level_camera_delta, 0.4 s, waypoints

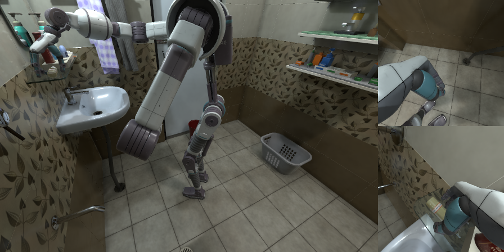R -696 242 812, 3 100 -3, -63 -1 -78, 64, tips 21 22 153, 30 126 155, 6 86 154. L -284 777 843, 4 83 55, 43 -51 74, 0, tips 20 -48 153, 25 -64 155, 9 -55 85. Base. Camera 1417, 0 59 81, 100 -1 0

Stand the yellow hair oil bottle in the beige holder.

R500500500500500500494t500503500i500500500m500494500 L500500500t501498499i500502499
